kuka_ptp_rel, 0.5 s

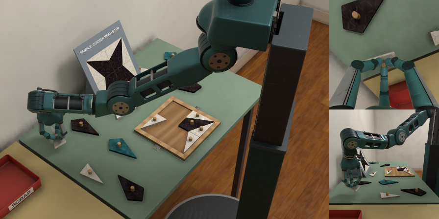R joints -19 52 44 -40 -99 -89, 616 115 63, -1 0 -100, -22 98 0, 7, tips 0 -13 151, 9 5 150, -10 6 150. Torso joints 652. Base. Camera -107 1075 1290, 22 -68 -69, -95 -31 0

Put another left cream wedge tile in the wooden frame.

PTP_REL {A1 1.60, A2 -8.74, A3 20.58, A4 -1.75, A5 -7.52, A6 -9.52}
GRIP(3.4)
